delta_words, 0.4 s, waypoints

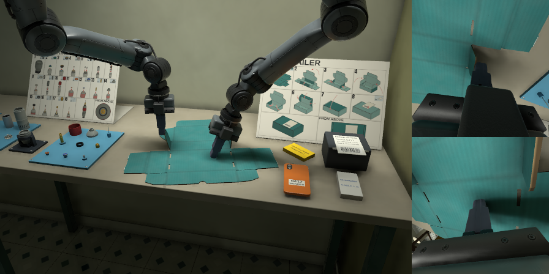R 18 528 899, -38 93 -2, 93 38 5, 0. L -158 475 967, -1 100 -1, -100 -1 -5, 0. Base. Camera 543, -1 46 89, 100 2 0

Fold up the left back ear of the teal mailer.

R left 1 down 8 away 1 tipaway 0 L right 51 down 14 away 3 tipaway 0 open 1 B500500500
